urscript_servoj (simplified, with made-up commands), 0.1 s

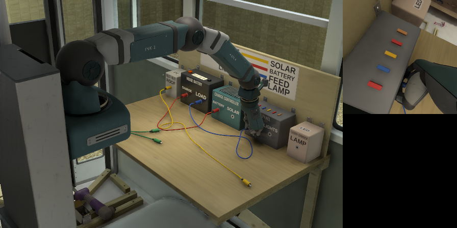R joints 0 81 50 40 108, 751 25 40, 31 57 -76, -16 -76 -63, 0, tips 16 36 105, 18 57 108, 6 45 62. Torso joints 834. Base. Camera -417 -890 806, 58 68 -44, 76 -65 1
servoj([0.0038, 1.4165, 0.8735, 0.6990, 1.8874])
rq_move(254)
set_thumb([0.016, 0.036, 0.105])
set_index([0.018, 0.057, 0.108])
set_middle([0.006, 0.045, 0.062])
set_torso([0.834])
set_base([0.000, 0.000, 0.0000])

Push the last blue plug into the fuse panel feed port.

servoj([0.0014, 1.4111, 0.8781, 0.6859, 1.8782])
rq_move(255)
set_thumb([0.020, 0.051, 0.096])
set_index([0.023, 0.039, 0.096])
